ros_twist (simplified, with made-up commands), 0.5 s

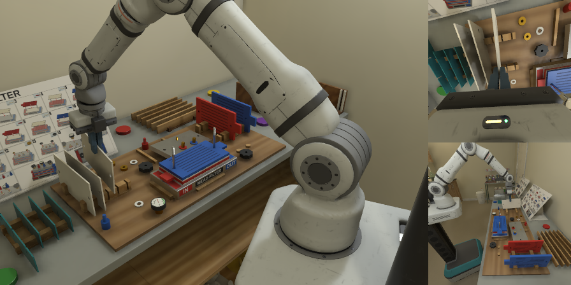R 673 -127 165, 9 -4 -100, -49 -87 -1, 3. Base. Camera 55 580 703, 31 -81 -50, -93 -36 1

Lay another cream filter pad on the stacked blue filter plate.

twist: {linear: {x: -0.066, y: -0.040, z: 0.041}, angular: {x: -0.06, y: -0.53, z: -0.44}}
gripper: {position: 0.000}
cmd_vel: {linear: {x: 0.000, y: 0.000}, angular: {z: 0.000}}
